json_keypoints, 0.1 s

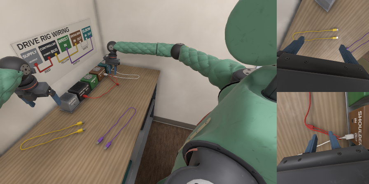R 934 -226 912, -10 24 -97, 91 42 1, 36. L 757 301 1053, 13 -12 -98, -68 -74 0, 110. Base. Camera 137 334 1485, 52 -57 -64, -74 -67 0
{"right": {"points": [946.0, -255.0, 1028.2, 908.2, -238.0, 912.1, 959.0, -214.3, 912.6]}, "left": {"points": [742.2, 315.2, 1170.8, 713.5, 253.1, 1052.8, 801.5, 348.7, 1052.6]}, "base": [0.0, 0.0, 0.000]}

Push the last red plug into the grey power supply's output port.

{"right": {"points": [939.9, -245.8, 1025.3, 900.2, -243.7, 908.6, 940.5, -204.8, 909.1]}}
